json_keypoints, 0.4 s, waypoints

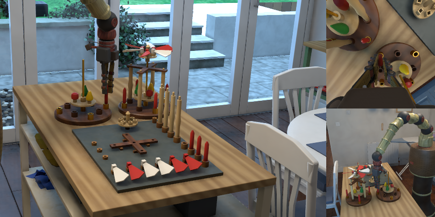R 729 236 906, 0 0 -100, -83 -56 0, 12. Base. Camera -308 -1543 1561, 56 75 -33, 81 -58 5
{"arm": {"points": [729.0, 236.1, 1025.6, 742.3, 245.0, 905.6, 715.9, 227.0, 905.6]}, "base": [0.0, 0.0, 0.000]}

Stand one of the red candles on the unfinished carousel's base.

{"arm": {"points": [728.2, 236.9, 1004.1, 739.8, 244.6, 884.1, 717.0, 229.0, 884.1]}, "base": [-0.1, 0.0, 0.000]}
